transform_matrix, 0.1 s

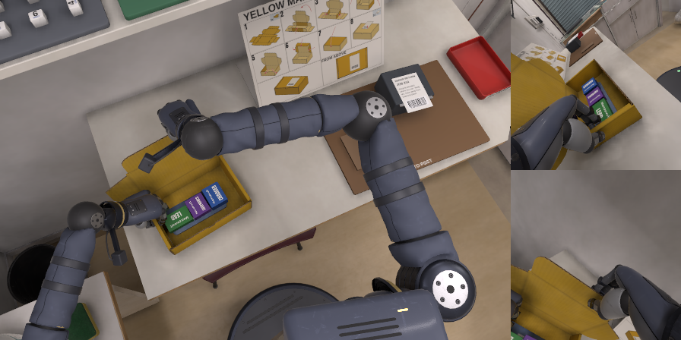R 596 37 1126, 9 2 -100, 99 5 9, 0, tips 16 40 124, 23 52 125, 4 53 124, -13 53 122, -27 54 109. L 509 177 925, 0 0 -100, -4 100 0, 4, tips 16 -35 125, 23 -53 126, 4 -54 125, -13 -54 122, -28 -52 110. Base. Camera 173 81 1945, 31 -18 -94, -49 -87 0
right matrix: -0.056 0.994 0.092 0.596 0.998 0.054 0.023 0.037 0.018 0.093 -0.995 1.126; gripper: 0.000; thumb: 0.016 0.040 0.124; index: 0.023 0.052 0.125; middle: 0.004 0.053 0.124; ring: -0.013 0.053 0.122; little: -0.027 0.054 0.109
left matrix: -0.999 -0.035 0.002 0.509 -0.035 0.999 0.000 0.177 -0.002 0.000 -1.000 0.925; gripper: 0.004; thumb: 0.016 -0.035 0.125; index: 0.023 -0.053 0.126; middle: 0.004 -0.054 0.125; ring: -0.013 -0.054 0.122; little: -0.028 -0.052 0.110
base: 0.000 0.000 0.000

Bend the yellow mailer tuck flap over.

right matrix: -0.051 0.994 0.095 0.596 0.998 0.049 0.025 0.037 0.021 0.096 -0.995 1.127; thumb: 0.020 0.074 0.106; index: 0.019 0.034 0.116; middle: 0.005 0.046 0.121; ring: -0.012 0.048 0.120; little: -0.027 0.051 0.109
left matrix: -0.999 -0.042 0.001 0.509 -0.042 0.999 -0.001 0.177 -0.001 -0.001 -1.000 0.924; gripper: 0.000; thumb: 0.020 -0.072 0.106; index: 0.019 -0.034 0.117; middle: 0.005 -0.046 0.121; ring: -0.012 -0.048 0.119; little: -0.027 -0.050 0.109
